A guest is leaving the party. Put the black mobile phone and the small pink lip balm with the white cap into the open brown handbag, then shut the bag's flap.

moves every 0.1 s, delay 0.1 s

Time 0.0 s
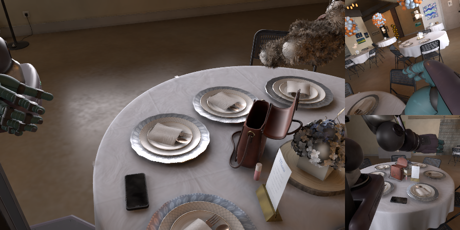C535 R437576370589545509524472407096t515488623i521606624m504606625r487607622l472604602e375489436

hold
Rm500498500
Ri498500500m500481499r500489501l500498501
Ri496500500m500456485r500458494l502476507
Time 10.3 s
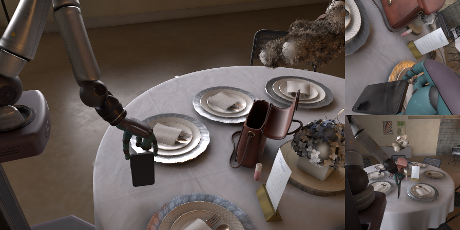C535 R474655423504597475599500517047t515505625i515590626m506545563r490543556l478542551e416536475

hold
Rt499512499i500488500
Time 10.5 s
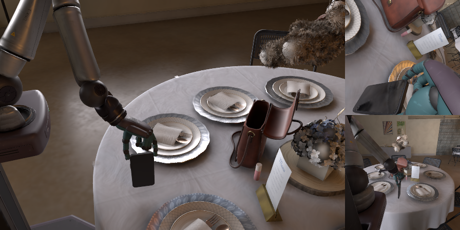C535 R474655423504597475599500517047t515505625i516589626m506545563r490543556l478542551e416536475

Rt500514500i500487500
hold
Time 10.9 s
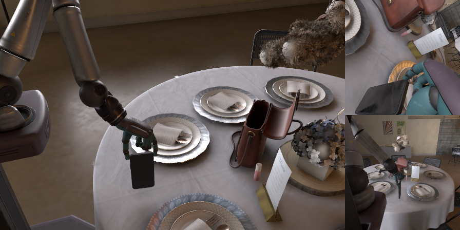C535 R474655423504597475599500517047t514505625i515589626m506545563r490543556l478542551e416536475

R516487503502493496500e500492487
R529478507504488492500e502490481
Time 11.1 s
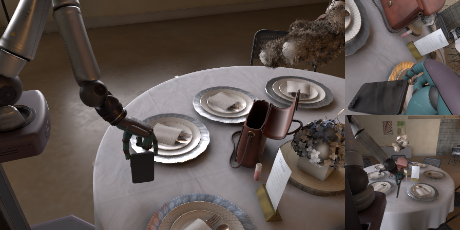C535 R475654423506597475598499519047t514505625i515589626m506545563r490543556l478542551e416536474

R538472509506485490500
R545467511507483488500
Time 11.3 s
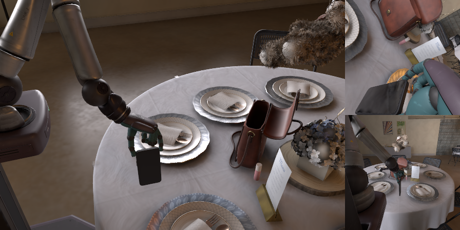C535 R482650425513597479596493528047t514505625i515589626m506545563r490543556l478542551e417533470

R548465512507481487500
R549465512507481487500
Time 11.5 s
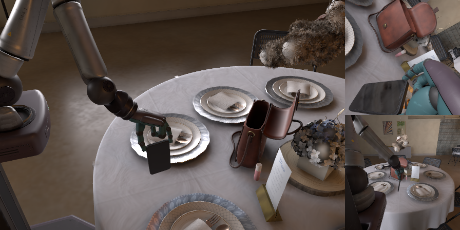C535 R490644427522596485592485537047t514505625i515589626m506545563r490543556l478542551e418532466

R549465512507481486500
R549465512508481486500
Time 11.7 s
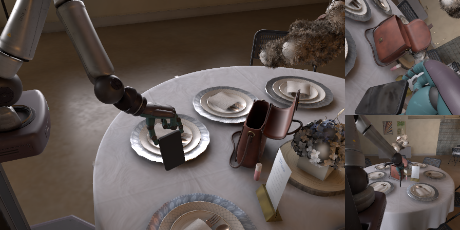C535 R499638430530595491586477546047t514505625i515589626m506545563r490543556l478542551e420532464

R549464512508480486500
R550464511508480487500
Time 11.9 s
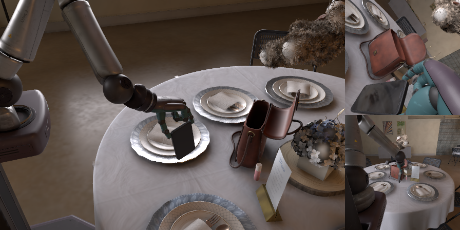C535 R508633432538592499578468554047t514505625i515589626m506545563r490543556l478542551e424533461

R550465511507480487500
R552466512507481487500
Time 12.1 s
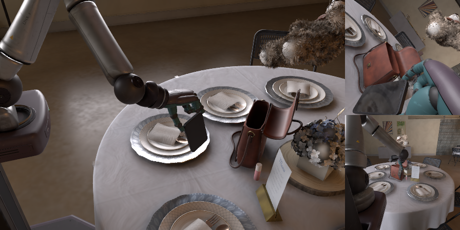C535 R514628434543590505571463560047t514505625i515589626m506545563r490543556l478542551e426534459

R553468513507482486500
R554473514507484488500e534526485
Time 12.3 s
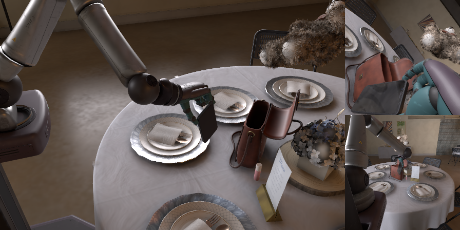C535 R526621437550585516559454567047t514505625i515589626m506545563r490543556l478542551e433538455

R554480513506486489500
R554488514505488492500
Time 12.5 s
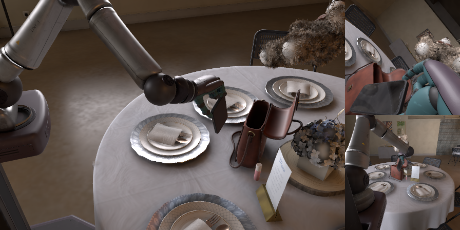C535 R535617439553582523550448570047t514505625i515589626m506545563r490543556l478542551e439542453

R554493514504491493500
R553497514503493494500
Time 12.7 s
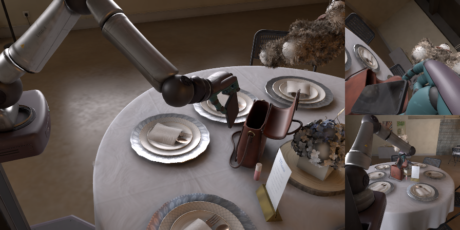C535 R544616442554579528543445571047t514505625i515589626m506545563r490543556l478542551e444548450

R551500514503494495500
R544501512503495496500e526536488
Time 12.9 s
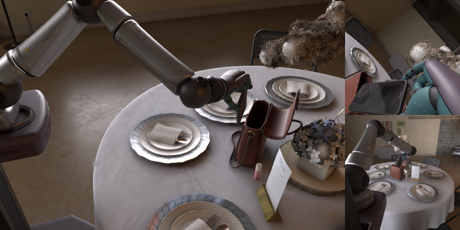C535 R551616444555578531540443572047t514505625i515589626m506545563r490543556l478542551e447550449

R535500509502497496500
R521499506t502514500
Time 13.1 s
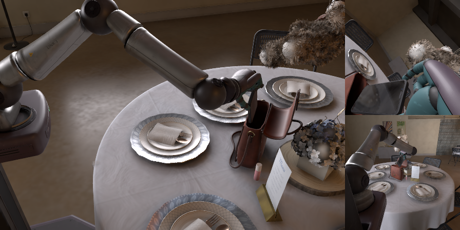C535 R560617446555576534536441572047t514505625i515589626m506545563r490543556l478542551e453559446

hold
R502499501501500499500
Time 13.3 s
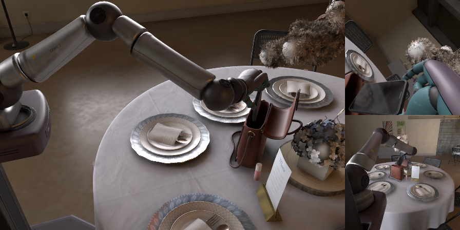C535 R562616447556575534535441572047t515505625i515589626m506545563r490543556l478542551e454561445

hold
R499499500
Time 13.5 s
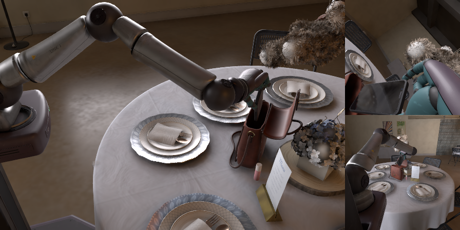C535 R563616447556575535535440572047t515505625i515589626m506545563r490543556l478542551e454561445

hold
hold
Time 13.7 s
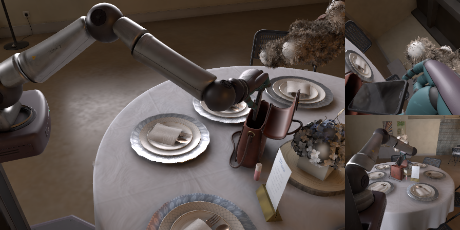C535 R563617447556575535535440572047t515505625i515589626m506545563r490543556l478542551e454561445

hold
R499497500
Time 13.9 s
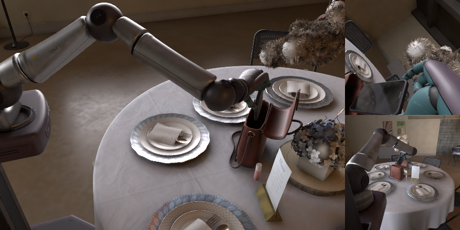C535 R563616447556575535535440572047t515505625i515589626m506545563r490543556l478542551e454561445

hold
hold
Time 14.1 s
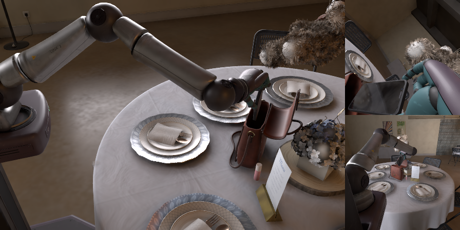C535 R563616447556575535535440572047t515505625i515589626m506545563r490543556l478542551e454561445

hold
hold
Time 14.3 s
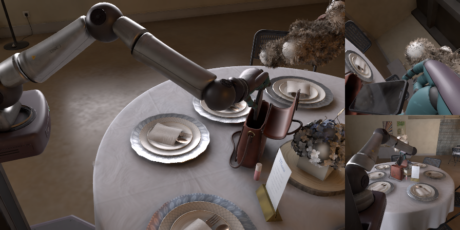C535 R563616447556575535535440572047t515505625i515589626m506545563r490543556l478542551e454561445

R502508507498500500500
R506517514495500501500
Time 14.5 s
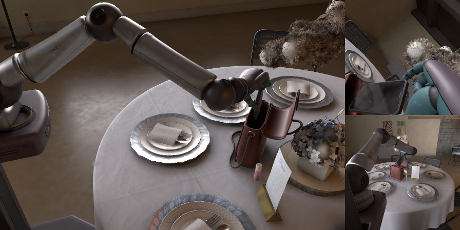C535 R563616447557575534535440572047t515505625i515589626m506545563r490543556l478542551e454561445

R510528523492499502500
R512534527491499503500t500514500
